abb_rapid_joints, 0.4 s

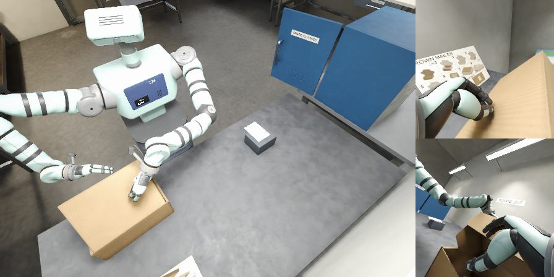R joints 8 122 -56 129 31 67 21, 293 -303 209, 23 72 -66, 61 42 67, 59, tips 13 3 105, 18 76 105, 3 74 106. L joints 76 3 -50 74 76 -67 74, 450 -252 222, -33 -53 -78, -85 53 0, 0, tips 13 -33 104, 18 -46 105, 3 -46 105. Torso joints 294. Base. Camera 884 -138 925, -54 28 -79, 54 84 -7
T_ROB_R: MoveAbsJ [7.5,121.9,-55.7,128.6,31.1,67.5,21.2], vmax, fine, tool0;
T_ROB_R: g_MoveTo 59.2;
T_ROB_R: Set_thumb [12.9,3.2,104.9];
T_ROB_R: Set_index [17.7,75.6,104.9];
T_ROB_R: Set_middle [3.5,74.3,105.6];
T_ROB_L: MoveAbsJ [76.3,3.1,-49.5,73.9,76.4,-66.8,74.2], vmax, fine, tool0;
T_ROB_L: g_MoveTo 0.5;
T_ROB_L: Set_thumb [13.2,-33.3,103.8];
T_ROB_L: Set_index [17.9,-46.4,105.5];
T_ROB_L: Set_middle [3.3,-46.5,105.1];
Set_torso [294.2];
Set_base [0.0,0.0,0.0];

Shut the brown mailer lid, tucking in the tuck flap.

T_ROB_R: MoveAbsJ [7.5,121.1,-55.3,128.1,31.1,66.7,21.8], vmax, fine, tool0;
T_ROB_R: g_MoveTo 60.0;
T_ROB_R: Set_thumb [13.0,3.0,104.9];
T_ROB_R: Set_index [17.6,76.2,105.5];
T_ROB_R: Set_middle [2.9,75.0,105.7];
T_ROB_L: MoveAbsJ [75.3,3.0,-50.3,75.3,75.0,-66.7,75.5], vmax, fine, tool0;
T_ROB_L: g_MoveTo 2.5;
T_ROB_L: Set_thumb [12.9,-31.6,104.3];
T_ROB_L: Set_index [17.7,-46.2,104.7];
T_ROB_L: Set_middle [3.3,-46.3,104.8];
Set_base [0.0,-0.2,0.0];
